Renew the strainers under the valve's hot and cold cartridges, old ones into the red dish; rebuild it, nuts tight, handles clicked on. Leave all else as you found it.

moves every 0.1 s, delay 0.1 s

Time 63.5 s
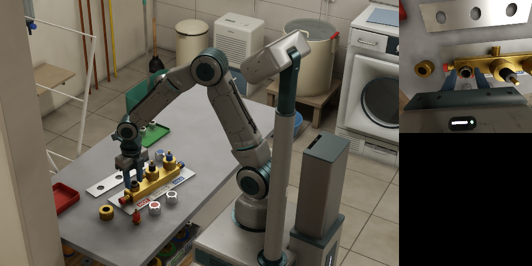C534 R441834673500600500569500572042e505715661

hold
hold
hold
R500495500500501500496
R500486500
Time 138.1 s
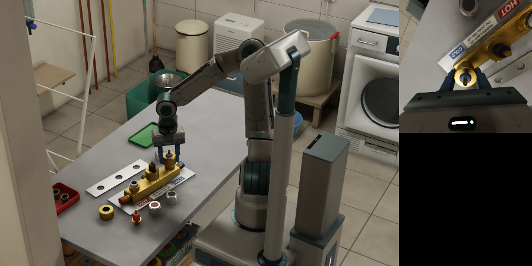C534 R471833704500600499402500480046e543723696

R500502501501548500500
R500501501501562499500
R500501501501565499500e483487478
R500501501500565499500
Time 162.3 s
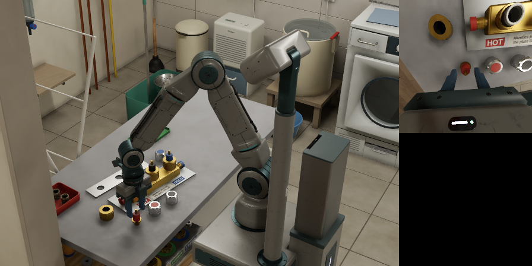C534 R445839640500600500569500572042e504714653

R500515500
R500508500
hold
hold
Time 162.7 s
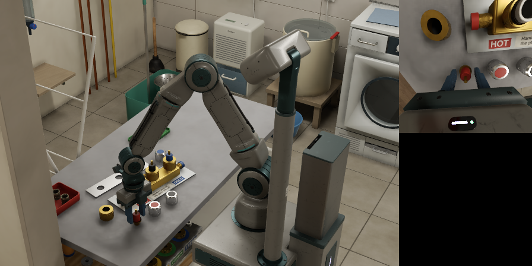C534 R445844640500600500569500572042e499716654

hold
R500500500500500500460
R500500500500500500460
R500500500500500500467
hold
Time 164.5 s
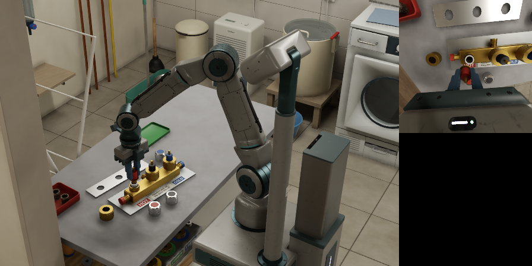C534 R442822668500600500569500572022e514711660

R499508509
hold
hold
R500500499
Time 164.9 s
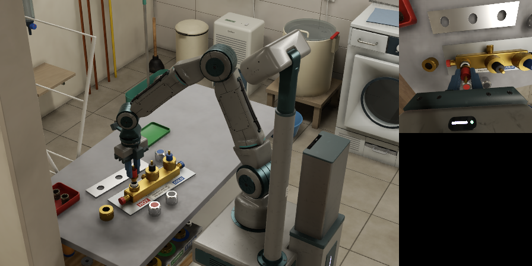C534 R441824673500600500569500572022e512713663

hold
R500504499
R500509499
R500514500
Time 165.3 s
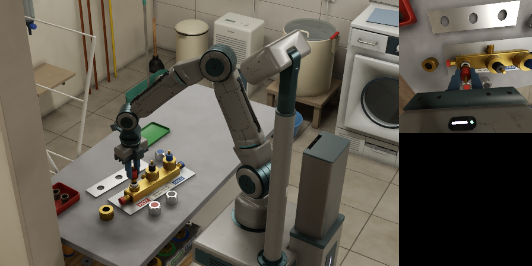C534 R441825673500600500569500572022e512713663

R500514500
R500511500
hold
hold
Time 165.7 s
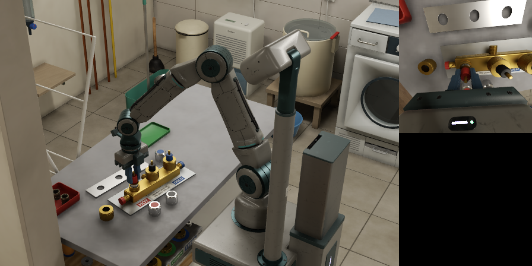C534 R441830673500600500569500572022e509715665

hold
R500501500500500500540
hold
hold
hold
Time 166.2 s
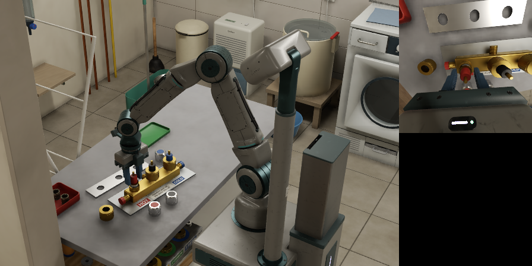C534 R441830673500600500569500572056e509715665

R500497500
R500488500
R500477500
R499470499
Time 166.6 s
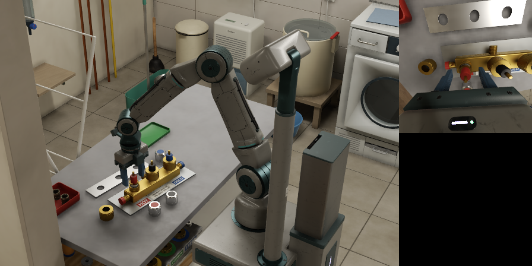C534 R441829673500600500569500572062e510714664

R497469496
R489476487
R480486478
R472500469
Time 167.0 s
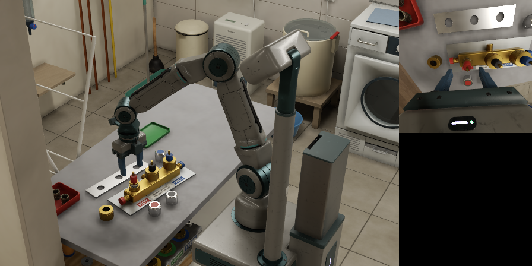C534 R440817671500600500569500572062e514711660

R468511465
R469521464
R471529468
R477536475
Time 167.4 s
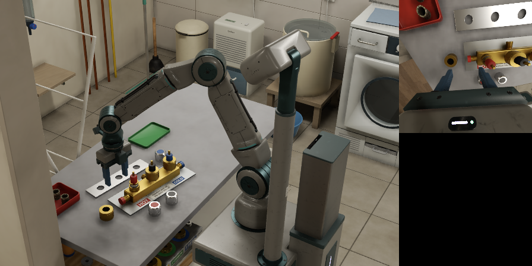C534 R427820658500600500569500572062e503716660

R483539481
R491535489
R495527495e484513505
R499515499
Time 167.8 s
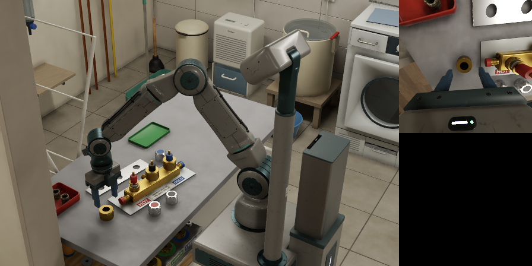C534 R420835649501600500569499572062e490724659

hold
hold
hold
hold
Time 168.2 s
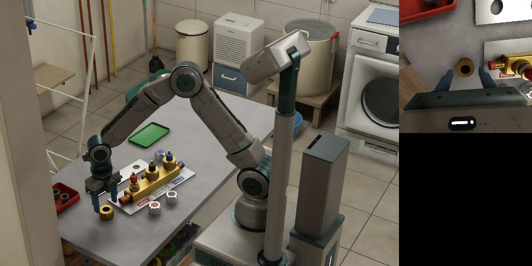C534 R420839649500600500569500572062e488725661

R500511500
R499522500
R499526501
R499519501
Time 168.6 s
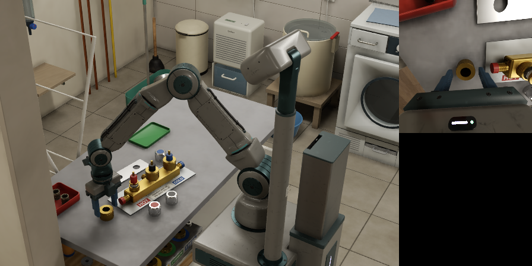C534 R420843649500600500569500572062e486727661

R501510500
hold
hold
hold
R500500500500500500460
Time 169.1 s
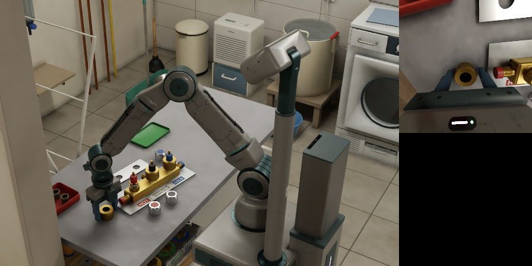C534 R420848649500600500569500572062e484730661

R500500500500500500460
R500500500500500500460
R500500500500500500490
R500497500500494500490
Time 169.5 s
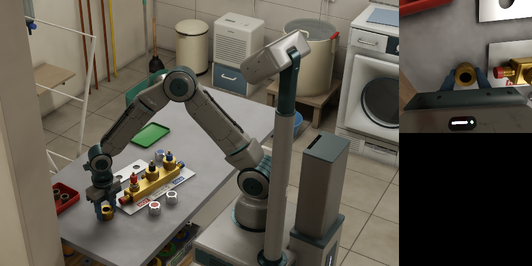C534 R420848649500600500569500572046e484730661

R500491500500485500490
R500483501500472500500
R502476502499459500500
R503470504499450500500
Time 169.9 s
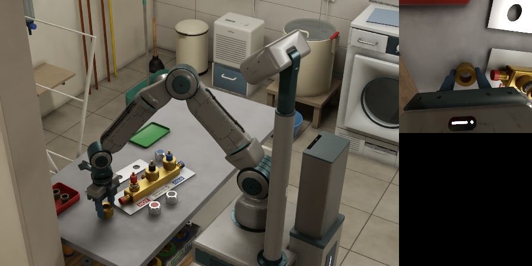C534 R419844649500600500547500588046e485729663

R506466506500447500500e521491520
R508464509500447500500
R512465513500448500500
R514468516499448500500
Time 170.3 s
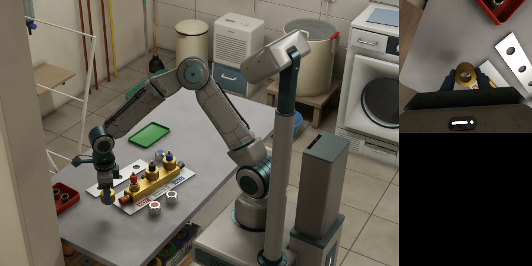C534 R422830652500600500477500597046e493725670

R517472517499447500500
R518476520500447499500
R521480523500447499500e528498523
R522483525500447500500e529500525
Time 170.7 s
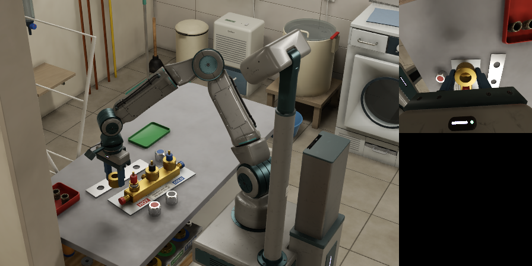C534 R429819659500600500418500557046e505722677

R523488525499447500500e529503526
R521493523500447499500e524506526
R517498519500447499500
R513501516500453500500
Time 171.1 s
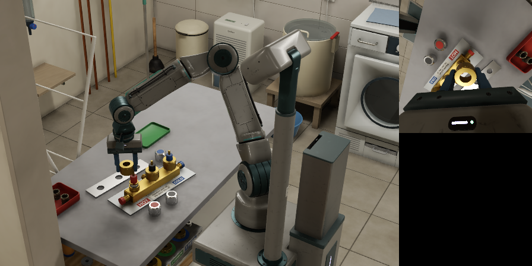C534 R437815668500600500400500496046e516723687

R510505511499463500500
R506505506500476500500
R502503502500488500500
hold
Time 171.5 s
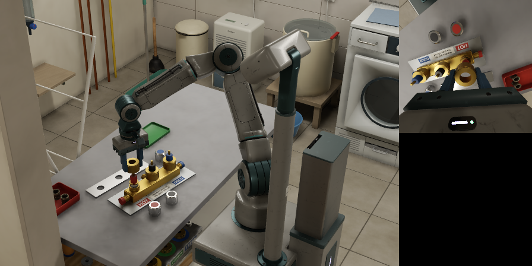C534 R441817673500600500417500444046e521727696

R501500500
hold
R500501500
R500508500
R500517500
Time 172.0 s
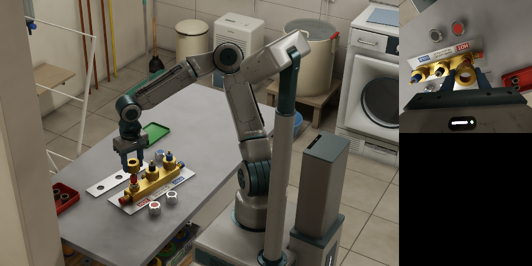C534 R441817673500600500418500443046e521727696

R500524500
R500524500
R500524500
R500523500e491511507
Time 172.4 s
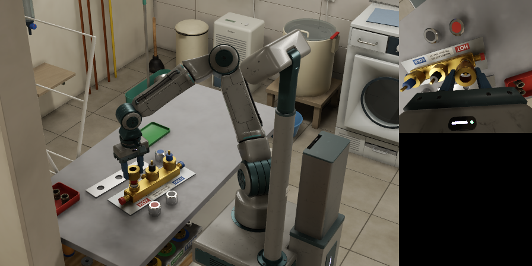C534 R441825673500600500418500443046e518730698

R500519500
R500514501500504500500
R501507500500525500500
R501504500501548500500
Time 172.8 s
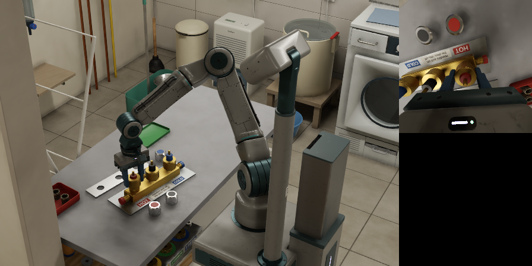C534 R441833673500600500417500444046e515733700

R500504501501562500500
R500501501501565499500e494483474
R500502501501566499500
R500502501501566499500
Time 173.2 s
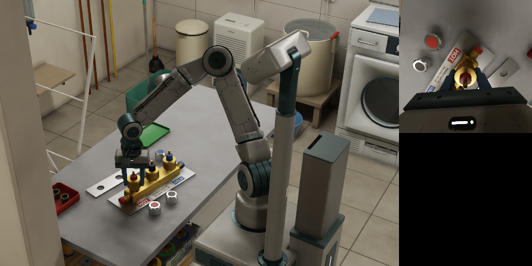C534 R442834672499600499401499515046e513726691

R500502501501565499500
R500502501501565499500
R500502501501565499500e493491478
R500501501501565499500
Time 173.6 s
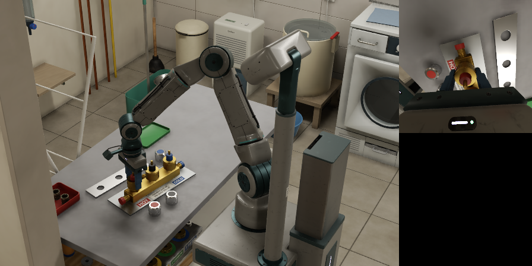C534 R442834673499600500451500587046e511721680

R500501501500565499500
R500501500500565499500
R500501500500565499500
R500501500500565499500
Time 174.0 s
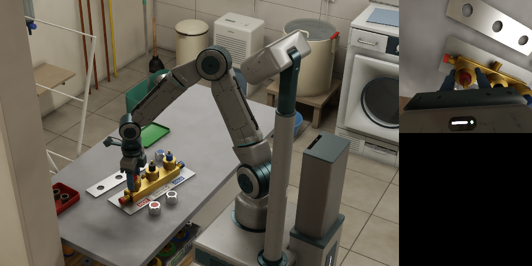C534 R442834673499600500537500593046e509717671

R500501500500565499500
R500501500500565499500e493498486
R500501500500565499500
R500501500500565499500
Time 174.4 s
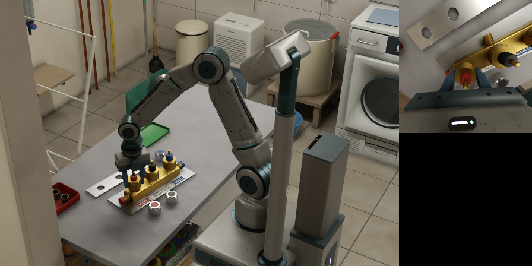C534 R442834673499600500596501528046e507715664

R500501500500565499500
R500502500500565499500
R500502500499564499500
R499501500499560499500
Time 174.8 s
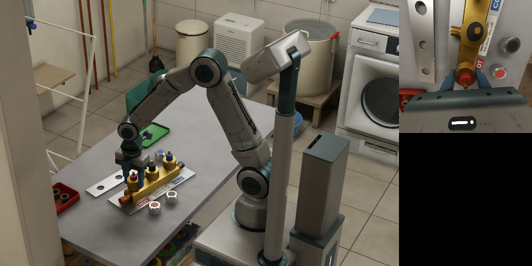C534 R442834673499600501581501442046e504715657

R499501500499540499500
hold
R499501500499503499500
hold
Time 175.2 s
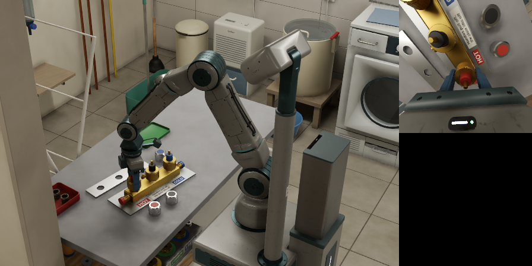C534 R442834673499600501537501407046e503714653

hold
R500500500500500500500
hold
hold
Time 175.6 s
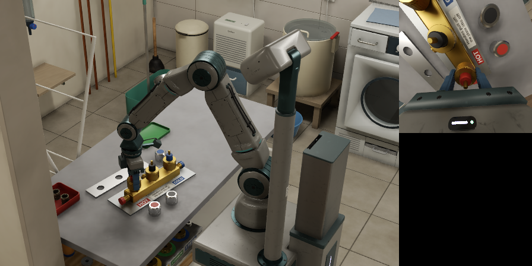C534 R442834673499600501536501407046e503714653

hold
R499501500499495500510
R499501500499488499500
R500501500499472499500
R501501500500456500500
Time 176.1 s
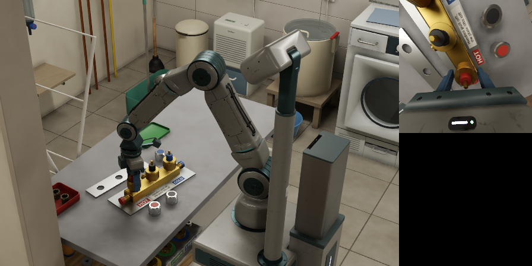C534 R441835673500600500542500409056e503715654

R501500500500444500500
R500500500500438500500
R499500500499436500500
R500500500499435500500e506502518
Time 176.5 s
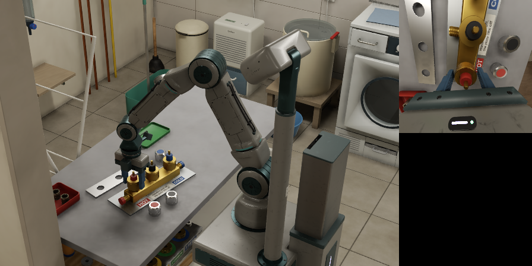C534 R441835673500600500586500449056e504715658

R501500500499435500500
R501500501500435501500
R500500500500436501500
R500500500500436500500e505504519
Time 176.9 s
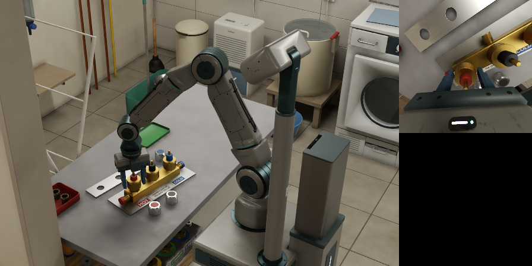C534 R442835673500600500589500546056e506716665

R500500500500436499500
R500500501499435500500
R500500500499435500500
R500500500499436500500
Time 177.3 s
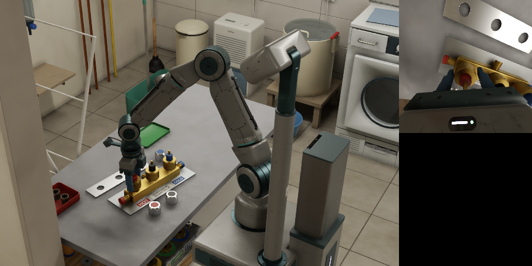C534 R441835673500600500520500598056e508718672

R500500500500436500500e505510524
R500500501500436500500
R501500501500435500500
R500500500499435500500
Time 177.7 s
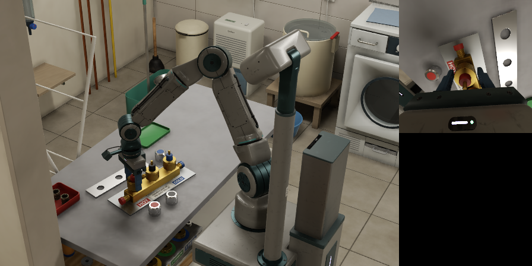C534 R441835673500600500436500577056e510721681

R500500500499435500500
R500500501500436500500e505518528
R500500500500436500500
R500500500500440500500
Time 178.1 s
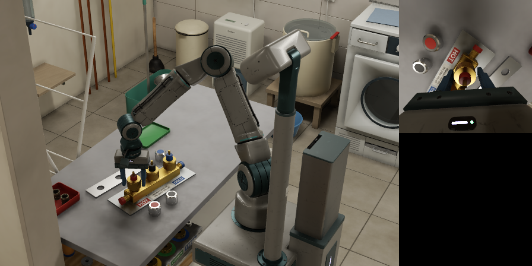C534 R441835673500600500400500508056e513727692

R500500500499460500500
hold
hold
hold
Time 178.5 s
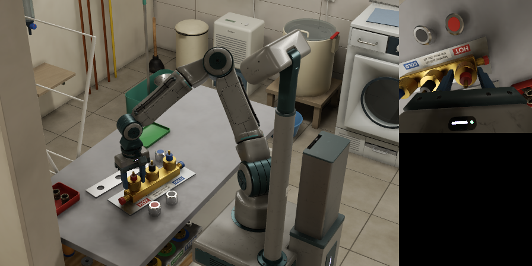C534 R441835673500600500418500443056e514732699

R500500500500500500460
R500500500500500500460
R500500500500500500460
R501500500500500500490
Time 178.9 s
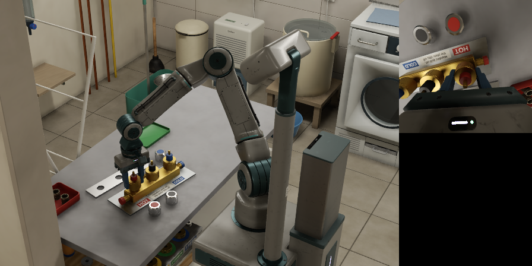C534 R441835673500600500418500443046e514732699

R501500500501514500490
R501501500501538500490
R501501500501557500500e496483478
R500501500501564500500
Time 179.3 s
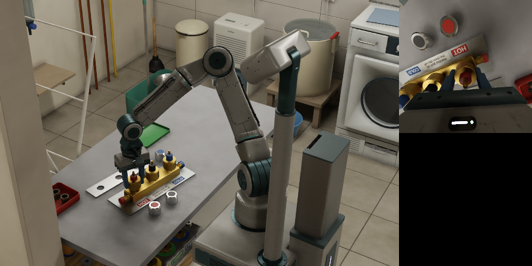C534 R441835673500600500407500462046e513730696

R500501499501564500500
R500501499501564499500
R499501499501565499500
R499501500501565499500
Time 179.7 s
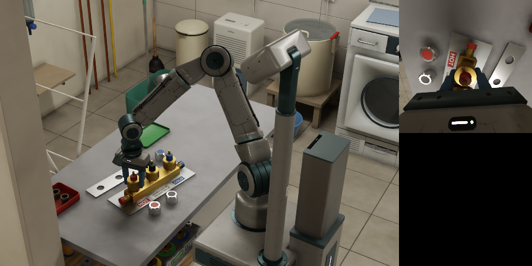C534 R442835673500600500412500548046e512723686

R499501500501565499500e493491478
R498501500501564499500
R498501500500564500500
R498501500500565500500
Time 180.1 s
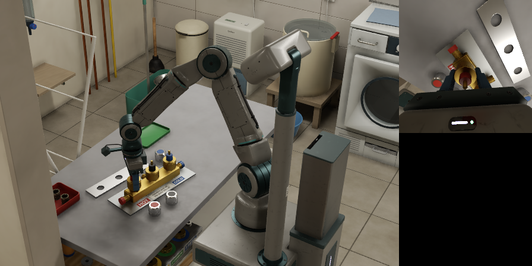C534 R442835673500600500483500599046e509719676

R498501500501565500500
R498501501501565499500
R498501501501565499500
R498501501501565499500e494498485
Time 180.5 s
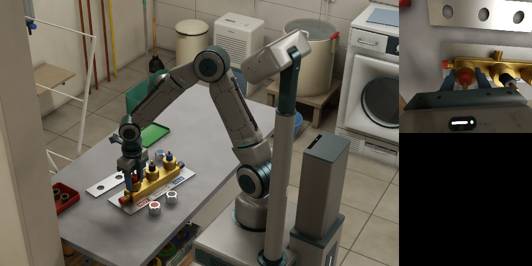C534 R442835672500600499566501575046e507716667

R498501501501564499500
R499501501501564499500
R499501501501565499500
R499501501500565499500
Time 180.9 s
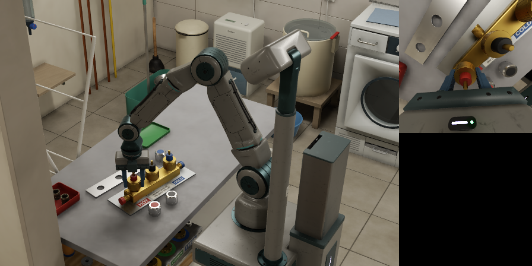C534 R442835672499600500600501495046e505715661

R500501501500565498500
R500501501500564498500
R500501501500551498500
R501501501500527498500
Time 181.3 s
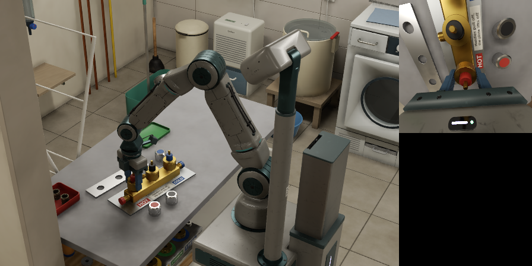C534 R441835673499600500558501419046e503715654

R501501500499508499500
R501501500499501499500
hold
R501501500499499499510
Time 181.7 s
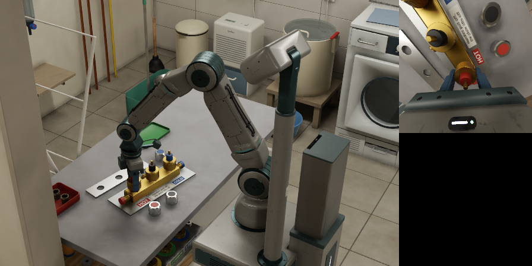C534 R441835673499600501537501407046e502715653

R501501500499496499500
R500500500499489499500
R500499500500473500500e503501510
R500500500500456500500
